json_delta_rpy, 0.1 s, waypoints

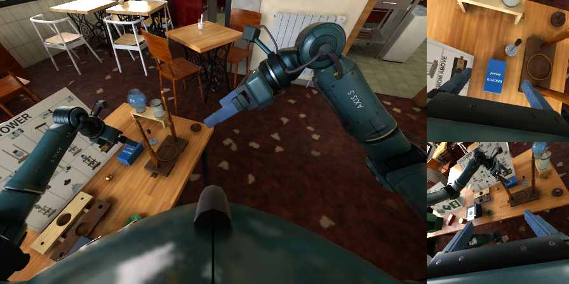R 406 -13 372, 3 75 -66, 91 -29 -29, 110. L 540 362 116, 40 -15 -91, -38 -93 -1, 110. Base. Head 0 50. Camera 106 0 617, 64 0 -77, 0 -100 0

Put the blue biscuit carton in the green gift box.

{"right": {"position": {"x": 0.0, "y": 0.0, "z": -0.1}}, "left": {"position": {"x": -7.7, "y": -6.1, "z": -21.0}, "rotation": {"roll": -0.6, "pitch": 1.5, "yaw": 0.9}}, "base": {"forward": 0.0, "left": -0.1, "turn_left": 0.0}, "head": {"pan": 0.5, "tilt": -0.1}}
